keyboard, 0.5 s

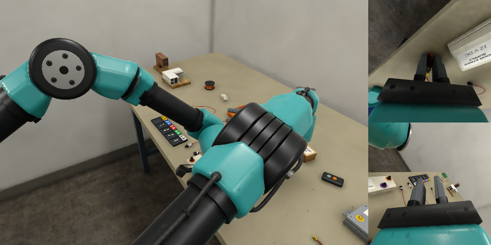R 128 423 606, -94 1 35, 21 -80 57, 22. L 73 586 436, 3 100 0, 34 -1 94, 16. Camera 600, -2 59 81, 100 4 0

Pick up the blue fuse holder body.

R> d11 f2 s15 k1 e1 L> r9 w1 z8
